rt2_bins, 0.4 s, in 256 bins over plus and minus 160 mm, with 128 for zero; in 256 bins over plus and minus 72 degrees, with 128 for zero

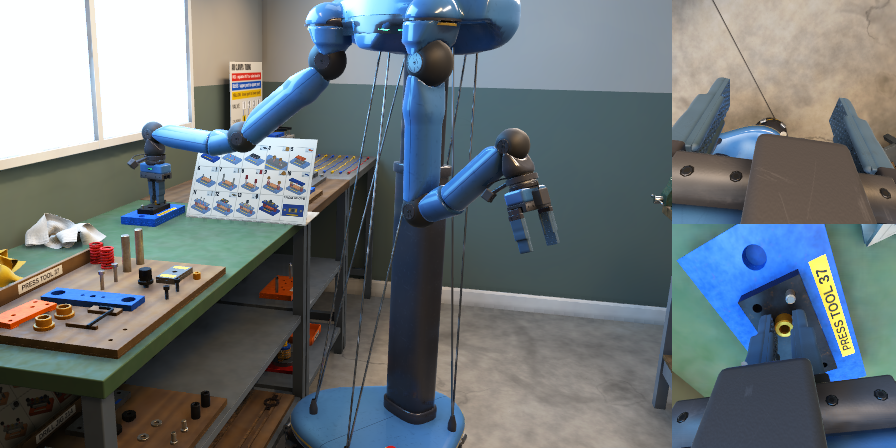R 439 -689 910, -1 0 -100, -44 90 0, 17. L 50 554 998, -4 39 -92, 100 9 0, 94. Base. Camera 1214 1389 1376, -57 -78 -24, -81 59 2

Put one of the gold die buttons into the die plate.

0 128 128 126 128 128 128 180 128 128 128 128 128 128 0 128 128 128
